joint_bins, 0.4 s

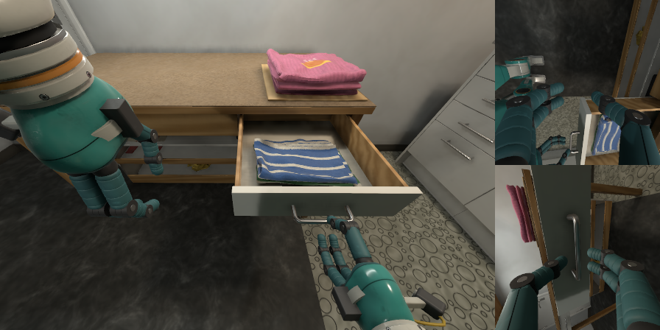R joints 44 39 -113 115 -39 -100 -58, 317 -160 728, 92 0 -39, -39 -1 -92, 29, tips 0 -24 146, 12 23 146, -12 23 147. L joints 95 56 -105 131 -114 63 101, 335 142 854, 15 0 -99, 99 0 15, 40, tips 0 29 145, 12 -28 146, -12 -28 146. Torso joints 486. Base. Head 0 46. Camera 189 0 1044, 70 0 -72, 0 -100 0

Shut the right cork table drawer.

131 127 135 116 136 141 132 59 128 128 128 128 128 128 128 128 128 128 128 128 128 128 128 128 83 128 128 128 128 128 128 128 128 128 128 128 128 128 128 128
